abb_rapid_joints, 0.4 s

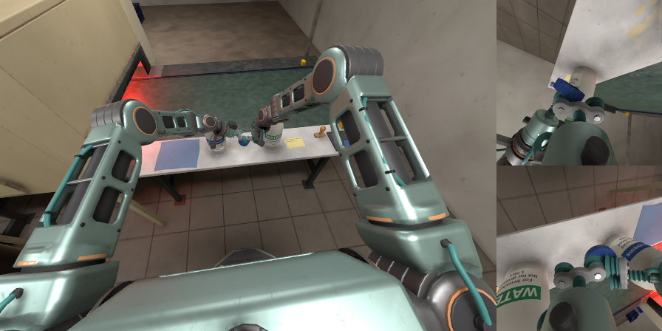R joints 114 -2 10 80 -10 -20 5, 654 -95 128, 20 33 -92, -10 94 31, 40. L joints 101 -4 15 61 -36 -19 -51, 672 -52 147, 15 -76 -63, 97 25 -6, 40. Torso joints 697. Camera 120 -9 726, 55 -7 -83, -13 -99 0
T_ROB_R: MoveAbsJ [114.4,-1.6,10.4,80.3,-9.7,-20.3,5.3], vmax, fine, tool0;
T_ROB_R: g_MoveTo 40.0;
T_ROB_L: MoveAbsJ [100.6,-3.6,15.2,60.7,-36.3,-19.3,-50.5], vmax, fine, tool0;
T_ROB_L: g_MoveTo 40.0;
Set_torso [697.0];

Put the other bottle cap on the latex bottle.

T_ROB_R: MoveAbsJ [114.2,-1.7,10.4,80.1,-9.7,-20.2,5.3], vmax, fine, tool0;
T_ROB_R: g_MoveTo 0.0;
